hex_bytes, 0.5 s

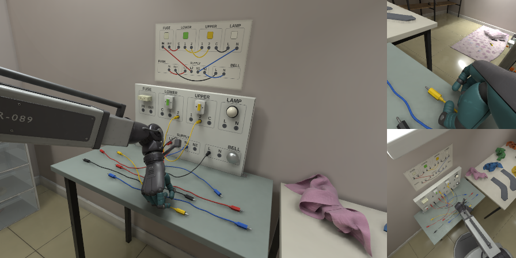R -39 387 459, 47 88 0, -15 8 -99, 7, tips 17 29 104, 18 67 105, 6 36 87, -9 31 79, -18 32 70. Base. Camera 1191, 2 29 96, 100 -8 0

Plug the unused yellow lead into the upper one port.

8B683597C7E7806834EC7800800800800800800800800800800800800800800800800800800
